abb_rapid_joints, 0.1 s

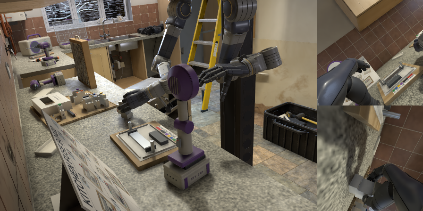R joints -3 28 -68 71 -44 -92 24, 504 -76 961, 31 -85 -43, 94 34 1, 29, tips 14 23 124, 24 67 125, 6 68 125, -10 43 56, -22 42 51. L joints 77 -17 3 124 80 -99 -74, 316 311 1091, 62 -17 -76, -74 21 -64, 96, tips 15 12 123, 21 -106 124, 4 -106 125, -13 -107 122, -28 -104 102. Torso joints 728. Base. Camera 875 1000 1402, -42 -83 -37, -87 49 -10
T_ROB_R: MoveAbsJ [-2.7,28.1,-67.9,71.4,-43.6,-92.4,24.2], vmax, fine, tool0;
T_ROB_R: g_MoveTo 29.5;
T_ROB_R: Set_thumb [13.9,23.0,124.2];
T_ROB_R: Set_index [23.7,67.3,125.3];
T_ROB_R: Set_middle [6.1,67.7,125.0];
T_ROB_R: Set_ring [-9.8,42.6,56.0];
T_ROB_R: Set_little [-21.8,41.7,50.7];
T_ROB_L: MoveAbsJ [77.4,-16.6,2.9,124.2,80.2,-99.0,-74.0], vmax, fine, tool0;
T_ROB_L: g_MoveTo 96.0;
T_ROB_L: Set_thumb [15.1,12.0,123.1];
T_ROB_L: Set_index [21.1,-105.7,124.2];
T_ROB_L: Set_middle [4.0,-106.2,125.3];
T_ROB_L: Set_ring [-12.5,-106.9,121.5];
T_ROB_L: Set_little [-28.1,-104.4,102.2];
Set_torso [727.8];
Set_base [0.0,0.0,0.0];

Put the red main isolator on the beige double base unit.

T_ROB_R: MoveAbsJ [-2.3,28.0,-68.0,71.9,-43.6,-92.4,23.7], vmax, fine, tool0;
T_ROB_R: g_MoveTo 15.0;
T_ROB_R: Set_thumb [16.4,54.2,113.3];
T_ROB_R: Set_index [21.1,50.7,120.2];
T_ROB_R: Set_middle [5.8,53.2,119.5];
T_ROB_R: Set_ring [-10.0,42.8,55.8];
T_ROB_R: Set_little [-21.5,41.7,50.6];
T_ROB_L: MoveAbsJ [77.4,-16.6,3.0,124.2,80.2,-99.0,-73.9], vmax, fine, tool0;
